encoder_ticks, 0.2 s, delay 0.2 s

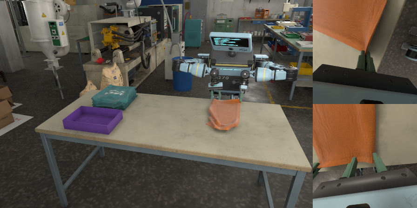R joints 135 38 -99 127 89 -75 89, 420 -102 42, 11 14 -98, 1 -99 -14, 46. L joints 129 34 -97 137 67 -84 14, 412 92 30, 37 -8 -93, -93 1 -37, 3. Torso joints 298. Base. Camera 2165 -114 788, -87 -25 -43, -26 96 -3
3579,2484,926,3495,3066,1191,3061,46,3517,2435,942,3607,2814,1087,2204,3,298,0,0,2048

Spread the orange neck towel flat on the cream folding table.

3613,2582,977,3562,3108,1189,3026,46,3517,2435,943,3606,2817,1088,2203,0,298,0,0,2048
